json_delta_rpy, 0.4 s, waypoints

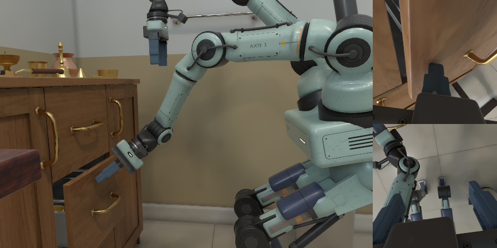R 419 -93 525, 0 0 -100, 0 -100 0, 94. L 557 99 183, 70 46 -55, -62 0 -79, 0. Camera 172 863 457, 16 -98 -14, -99 -16 -2

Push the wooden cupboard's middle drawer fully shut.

{"right": {"position": {"x": 0.3, "y": 0.1, "z": -0.1}}, "left": {"position": {"x": 44.8, "y": 0.3, "z": 0.2}, "rotation": {"roll": -0.1, "pitch": -0.3, "yaw": -0.2}}}
